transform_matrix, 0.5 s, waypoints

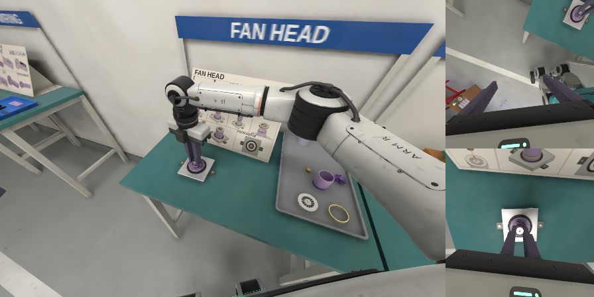R 523 25 853, 0 0 -100, -64 -77 0, 19. L 304 356 1085, 0 0 -100, 0 -100 0, 128. Base. Head -10 45. Camera 150 -14 1273, 70 -12 -71, -17 -99 0
right matrix: 0.767 -0.641 -0.003 0.523 -0.641 -0.767 0.002 0.025 -0.003 0.000 -1.000 0.853; gripper: 0.019
left matrix: 1.000 0.000 0.000 0.304 0.000 -1.000 0.001 0.356 0.000 -0.001 -1.000 1.085; gripper: 0.128
base: 0.000 0.000 0.000
head: -0.173 0.785

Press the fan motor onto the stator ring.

right matrix: 0.767 -0.642 -0.001 0.524 -0.642 -0.767 0.002 0.025 -0.002 -0.001 -1.000 0.847; gripper: 0.000
left matrix: 1.000 0.000 0.000 0.304 0.000 -1.000 0.000 0.356 0.000 0.000 -1.000 1.085
